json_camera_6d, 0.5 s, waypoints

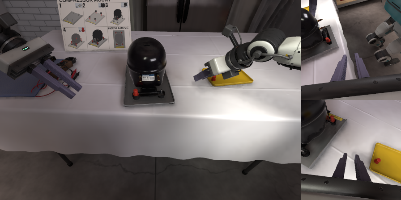R 206 -95 591, -27 14 95, 91 -28 30, 25. L -238 -29 446, 68 62 39, -21 67 -71, 25. Base. Head 3 44. Camera 1166, 0 -72 -69
{"right": {"position": [0.206, -0.095, 0.591], "rotation": [-0.306, -0.951, 0.051, 0.913, -0.278, 0.300], "gripper": 0.025}, "left": {"position": [-0.238, -0.029, 0.446], "rotation": [0.704, -0.395, -0.590, -0.214, 0.674, -0.707], "gripper": 0.025}, "base": [0.000, 0.000, 0.000], "head": [0.058, 0.760]}

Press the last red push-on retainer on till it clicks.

{"right": {"position": [0.312, -0.126, 0.633], "rotation": [-0.437, -0.899, 0.014, 0.823, -0.393, 0.410], "gripper": 0.025}, "left": {"position": [-0.238, -0.030, 0.446], "rotation": [0.704, -0.395, -0.590, -0.215, 0.674, -0.707], "gripper": 0.025}, "base": [0.000, 0.000, 0.000], "head": [0.058, 0.760]}
